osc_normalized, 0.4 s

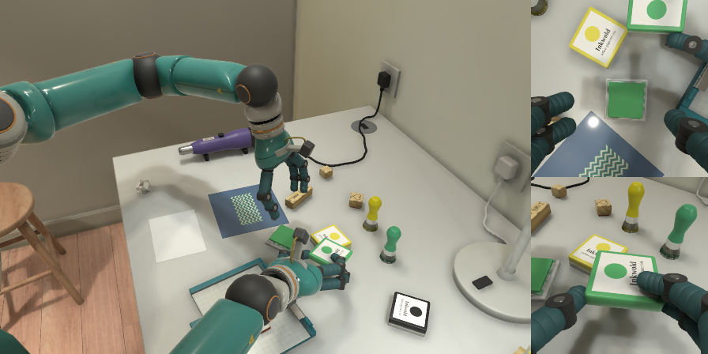R 648 227 60, 43 77 -47, 90 -41 14, 47, tips 0 -34 145, 12 22 145, -12 39 147. L 575 333 112, 25 -9 -97, -45 -89 -3, 73, tips 0 46 145, 12 -45 146, -12 -44 146. Camera 611 -305 658, -10 79 -61, 99 12 -1

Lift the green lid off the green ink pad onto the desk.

[0.189, -0.172, -0.214, -0.056, 0.035, -0.058, 0.50, 0.000, 0.000, 0.000, 0.000, -0.007, 0.000, 0.000, -0.006, -0.004, -0.003, -0.003, 0.000, -0.155, -0.434, -0.023, -0.16, 0.000, 0.000, 0.000, 0.000, 0.000, 0.000, 0.000, 0.000, 0.000]
